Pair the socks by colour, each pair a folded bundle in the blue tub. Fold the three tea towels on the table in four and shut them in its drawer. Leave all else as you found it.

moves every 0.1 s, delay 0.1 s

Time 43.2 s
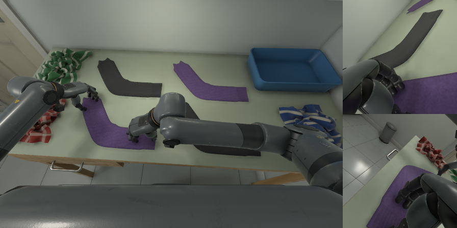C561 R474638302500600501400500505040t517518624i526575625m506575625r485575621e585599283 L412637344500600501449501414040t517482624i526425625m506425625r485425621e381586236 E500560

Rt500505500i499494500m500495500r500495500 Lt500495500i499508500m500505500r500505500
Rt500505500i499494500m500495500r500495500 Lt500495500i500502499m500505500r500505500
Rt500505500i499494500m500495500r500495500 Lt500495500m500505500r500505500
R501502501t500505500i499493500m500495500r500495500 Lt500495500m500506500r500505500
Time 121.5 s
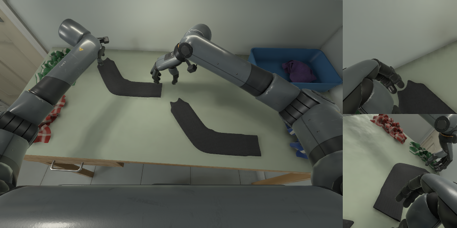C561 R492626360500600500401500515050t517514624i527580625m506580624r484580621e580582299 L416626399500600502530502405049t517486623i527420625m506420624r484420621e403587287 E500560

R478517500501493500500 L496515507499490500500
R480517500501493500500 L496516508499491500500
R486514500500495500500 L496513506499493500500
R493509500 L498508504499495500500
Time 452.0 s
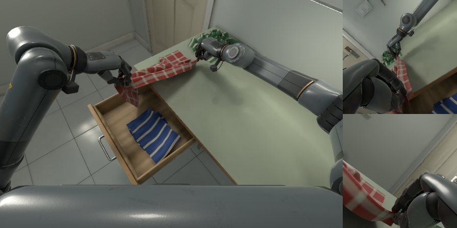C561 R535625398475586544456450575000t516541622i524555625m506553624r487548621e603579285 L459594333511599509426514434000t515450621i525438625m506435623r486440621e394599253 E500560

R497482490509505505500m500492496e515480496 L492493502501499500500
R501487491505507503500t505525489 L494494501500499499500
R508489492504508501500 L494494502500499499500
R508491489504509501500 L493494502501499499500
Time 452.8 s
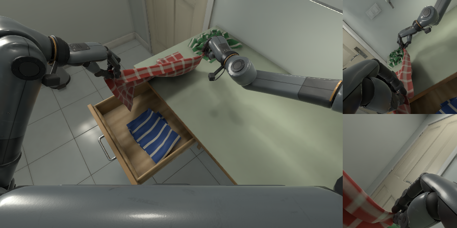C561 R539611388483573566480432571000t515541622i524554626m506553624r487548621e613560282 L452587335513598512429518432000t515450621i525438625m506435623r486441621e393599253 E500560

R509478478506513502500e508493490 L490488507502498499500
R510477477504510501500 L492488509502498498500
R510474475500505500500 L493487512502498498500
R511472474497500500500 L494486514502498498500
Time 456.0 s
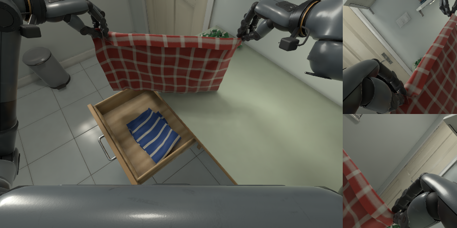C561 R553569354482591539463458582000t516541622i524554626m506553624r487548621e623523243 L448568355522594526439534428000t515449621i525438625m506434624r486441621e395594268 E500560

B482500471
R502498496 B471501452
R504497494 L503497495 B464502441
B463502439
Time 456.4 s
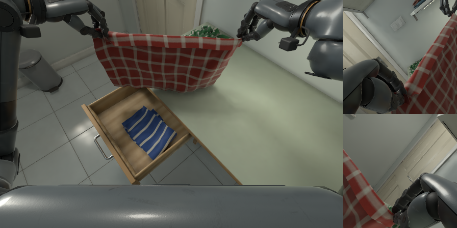C561 R553569354483591538462458583000t516541622i524554626m506553624r487548621e623522242 L448568355522594526439534428000t515449621i525438625m506434624r486441621e395594268 E500560

B466502447
B474501460
B485501479
R498502504 B495500493
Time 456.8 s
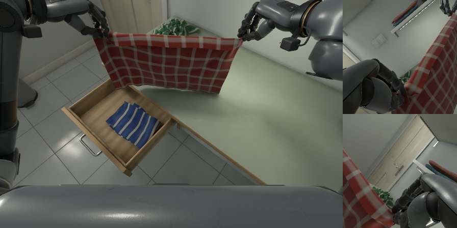C560 R553569354482590539463457582000t516542622i524554626m506553624r487548621e623523243 L448567355522594526439534428000t515449621i525438625m506434624r486441621e395594270 E500560

R498502504 L498502503 B498500491
L498501502 B496500477
R501499499 L501499499 B493501461
R503498496 B490501449
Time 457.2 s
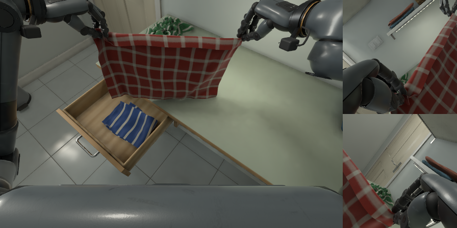C561 R553569353483591538462458583000t516542622i524554626m506553624r487548621e624523239 L448568354522594526439534428000t515449621i525438625m506434624r486441621e396594269 E500560

B488501440
R502500499 B486501434
B485501429
L500500500 B485501426
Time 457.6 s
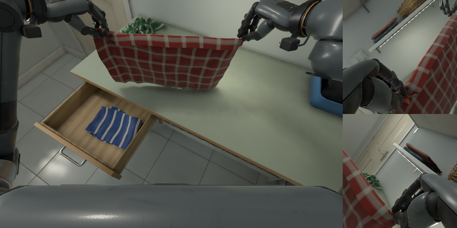C561 R553569354482591538462458582000t516542622i524554626m506553624r487548621e623522242 L448568355522594526439534428000t515449621i525438625m506434624r486441621e395594268 E500560

B485501424
B485502425
B485501428
B486501435
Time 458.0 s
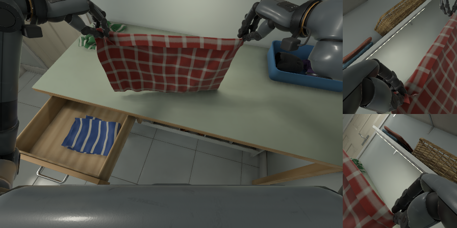C561 R553569354482591539463458582000t516542622i524554626m506553624r487548621e623522239 L448568355522594526439534428000t515449621i525439625m506434624r486441621e396594271 E500560

B488501443
L498500500 B490501451
B492501461
R499500501 L498500500 B494501473
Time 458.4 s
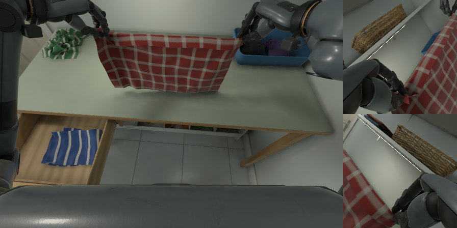C561 R553569354482591539463458582000t516542622i524554626m506553624r487548621e623523243 L448568355522594526439534428000t515449621i525439625m506434624r486441621e394594269 E500560

B497501486
R498500500 L497500500 B495501496
R498500501 B485501500
L499500499 B470500501
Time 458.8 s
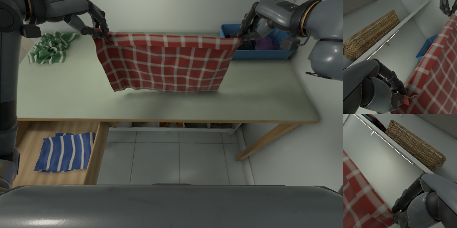C561 R553569353482591538463458583000t516542622i524554626m506553624r487548621e623523240 L448568354522594526439534428000t515449621i525439625m506434624r486441621e395593267 E500560

B456500504
B448500504
B446500503
B450500503
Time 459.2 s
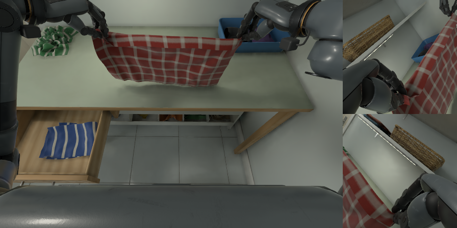C560 R553569354482591539462457582000t516542622i524554626m506553624r487548621e623523241 L448568355522594526439534428000t515449621i525439625m506434624r486441621e394594266 E500560

B461500503
B476500502
hold
hold
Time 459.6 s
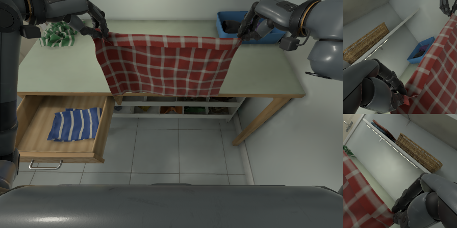C560 R553569354482590539463457582000t516542622i524554626m506553624r487548621e623523245 L448567355522594527439534429000t515449621i525439625m506434624r486441621e394594270 E500560

hold
hold
hold
hold
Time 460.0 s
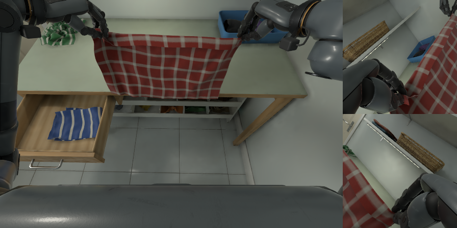C561 R553569354482591539462458582000t516542622i524554626m506553624r487548621e623523243 L448568355522594526439534428000t515449621i525439625m506434624r486441621e395594268 E500560

hold
hold
hold
hold
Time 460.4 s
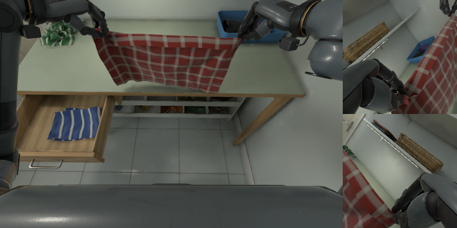C561 R553569354482591539462458582000t516542622i524554626m506553624r487548621e623523243 L448568355522594526439534428000t515449621i525439625m506434624r486441621e395594268 E500560

hold
hold
hold
hold
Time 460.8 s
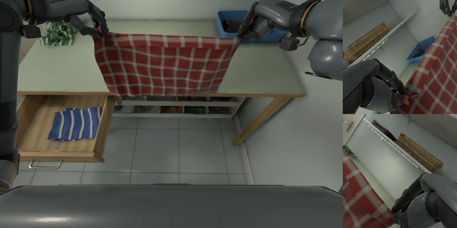C561 R553569354482591539462458582000t516542622i524554626m506553624r487548621e623523243 L448568355522594526439534428000t515449621i525439625m506434624r486441621e395594268 E500560

hold
hold
hold
hold
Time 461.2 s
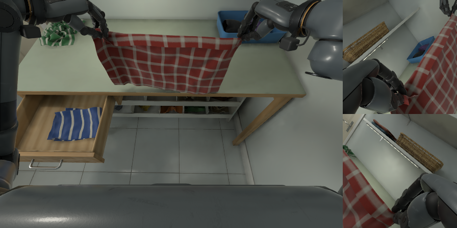C561 R553569354482591539462458582000t516542622i524554626m506553624r487548621e623523243 L448568355522594526439534428000t515449621i525439625m506434624r486441621e395594268 E500560

hold
hold
hold
hold
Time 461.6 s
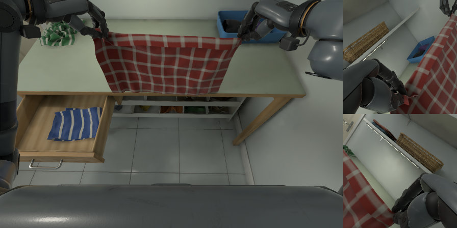C561 R553569354482591539462458582000t516542622i524554626m506553624r487548621e623523243 L448568355522594526439534428000t515449621i525439625m506434624r486441621e395594268 E500560

hold
hold
hold
R500501497499500500500 L500501497
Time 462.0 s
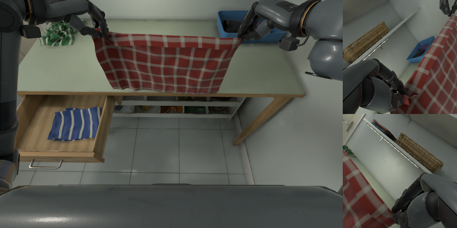C561 R553569354482591539462458582000t516542622i524554626m506553624r487548621e623523243 L448568355522594526439534428000t515449621i525439625m506434624r486441621e395594268 E500560

R500504493498500499500 L500504493501500499500
R501510490497500498500 L499510489502500498500
R500517489496500498500 L499517488502501498500
R500525493496501498500 L500525492500501500500
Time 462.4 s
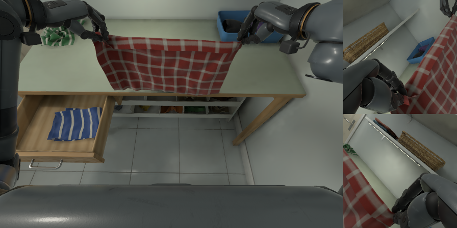C561 R553572351484592535462461584000t516542622i524554626m506553624r487548621e623522242 L448571351524593528440536429000t515449621i525439625m506434624r486441621e395598262 E500560

R500532498496501498500 L500532498498500502500
R501536501496500498500 L500536501497500503500
R501537502496500499500 L500536502497500502500
R500531506498500499500e503520517 L500531506498500502500
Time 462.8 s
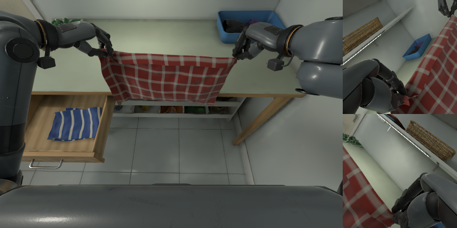C561 R553587349487595530461467586000t516542622i524554626m506553624r487548621e624526247 L447585350521594525438533429000t515449621i525439625m506434624r486441621e396601254 E500560

R500524513499500499500e502522520 L500524513
R501520525 L500519524
R500515535 L500517534
R500516537 L500516537
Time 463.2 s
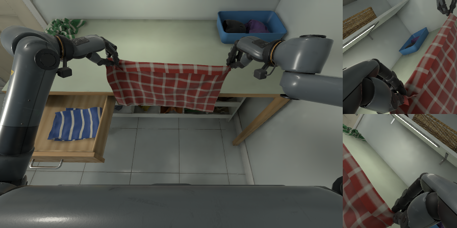C560 R553597357487595528461469587000t516542622i524554626m506553624r487548621e625537258 L448596358520595524438531428000t515449621i525439625m506434624r486441621e398602259 E500560

R500515535501500500500 L500515534
R500513532502500501500 L500514532501500499500
R500512532 L500513532
R500513533502500500500 L500513532502499499500
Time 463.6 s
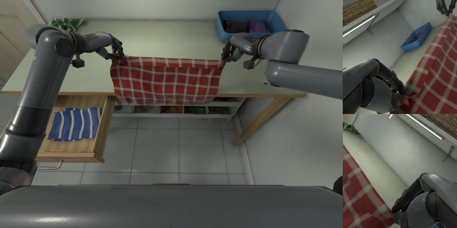C561 R553604372486595529461468587000t516542622i524554626m506553624r487548621e622546269 L448603373521595524438532428000t515449621i525439625m506434624r486441621e402601268 E500560

R500513533502500500500 L500514533e513499520
R501513532 L500513532502500499500e513498521
R501512530502500501500 L500513530
R500512529 L500513528
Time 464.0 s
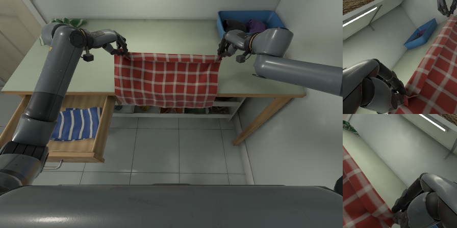C561 R553610386486594530461467586000t516542622i524554626m506553624r487548621e617553278 L448609387522594525438534429000t515449621i525439625m506434624r486441621e407599277 E500560

R500512528502500500500 L500513527502499499500
R500512527502500500500 L500513527
R501513526502500501500 L500513526502500499500
R501513525 L500513525
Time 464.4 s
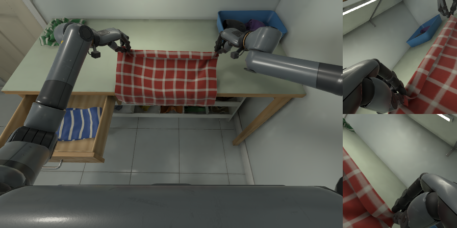C561 R554617399485593533462464585000t516542622i524554626m506553624r487548621e610558286 L448615400524593527439536429000t515449621i525439625m506434624r486441621e412596285 E500560

R500513523502500500500 L499513522501499499500
R500509517 L500509516
R500505510 L500506509501500500500
L500502504
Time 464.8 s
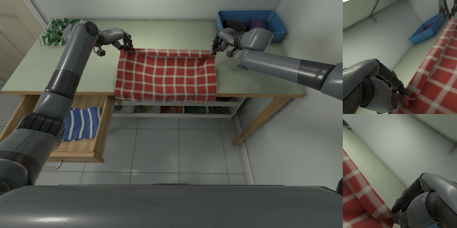C561 R554621407485593534461463585000t516542622i524554626m506553624r487548621e605560292 L448620407524593528439537430000t515449621i525439625m506434624r486441621e416593291 E500560

hold
hold
hold
L499500500
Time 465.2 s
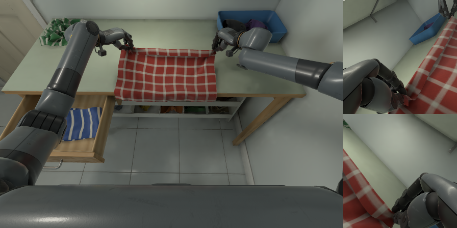C561 R554621407485593534462463584000t516542622i524554626m506553624r487548621e605561292 L448620408524593528439537430000t515449621i525439625m506434624r486441621e416593291 E500560

R500500500
hold
hold
hold
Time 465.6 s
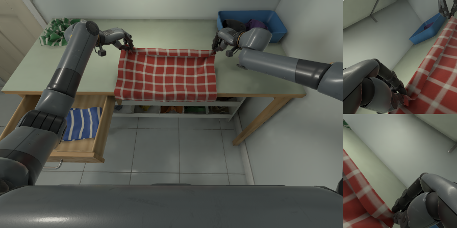C561 R554621407485593534462463584000t516542622i524554626m506553624r487548621e605561292 L448620408524593528439537430000t515449621i525439625m506434624r486441621e416593291 E500560

hold
hold
hold
hold
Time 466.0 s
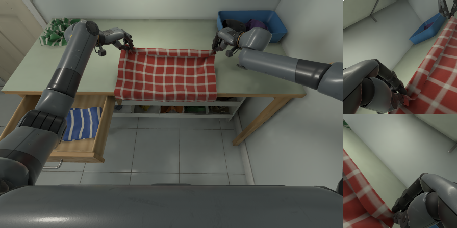C561 R554621407485593534462463584000t516542622i524554626m506553624r487548621e605561292 L448620408524593528439537430000t515449621i525439625m506434624r486441621e416593291 E500560

hold
hold
hold
R500501504 L500500502
